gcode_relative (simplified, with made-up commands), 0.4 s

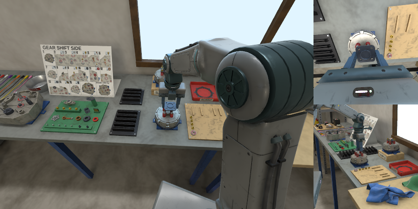R 455 280 126, 0 0 -100, 30 -95 0, 55. Base. Head 21 46. Camera -1 179 617, 65 24 -72, 35 -94 0

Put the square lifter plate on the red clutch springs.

G91 G1 X-4.2 Y6.2 Z-3.3 A0.0 B0.0 C0.0 S45.1
